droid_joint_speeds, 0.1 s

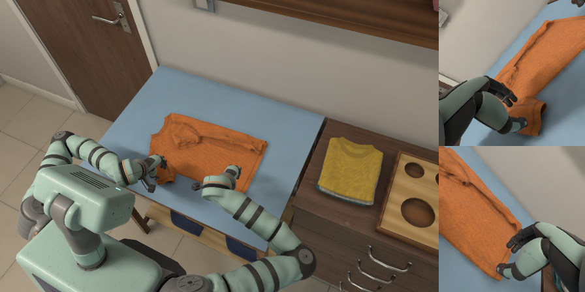R joints 64 53 -46 129 74 -115 110, 504 -128 73, 9 1 -100, 99 5 9, 30, tips 13 18 104, 18 60 105, 3 61 105. L joints 71 53 -58 142 88 -136 144, 434 116 72, 8 1 -100, -100 -6 -8, 31, tips 13 -18 104, 18 -61 105, 4 -61 106. Torso joints 159. Base. Camera 46 -434 1125, 45 33 -83, 46 -88 -10

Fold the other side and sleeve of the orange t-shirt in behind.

[-0.14, -0.04, -0.07, 0.02, -0.22, 0.07, -0.01, 0.62, 0.000, 0.000, 0.000, 0.000, 0.000, 0.000, 0.000, 0.000, 0.000, -0.20, -0.04, -0.08, 0.00, -0.32, 0.08, -0.09, 0.61, 0.000, 0.000, 0.000, 0.000, 0.000, 0.000, 0.000, 0.000, 0.000, 0.000, 0.000, 0.000, 0.00]
